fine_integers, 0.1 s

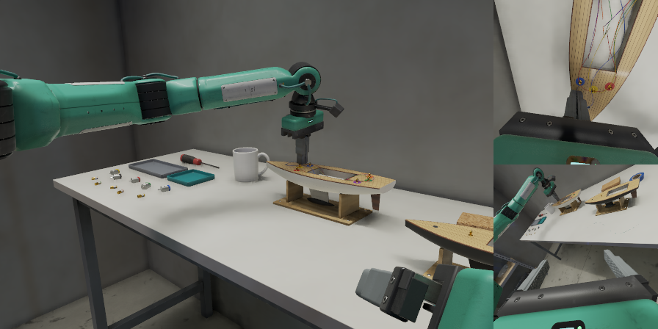R 608 -66 975, -2 90 -43, 89 -18 -41, 110. L 599 695 909, -1 15 -99, -74 -67 -10, 1. Camera 477 -300 1153, -2 97 -25, 100 1 -4
60761,-6596,97529,-17724,-10993,-6718,11000,59939,69455,90945,-27452,12116,1023,93

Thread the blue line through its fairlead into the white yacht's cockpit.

60781,-6618,97506,-17716,-10988,-6729,11000,60101,69228,90978,-27452,12109,1026,498
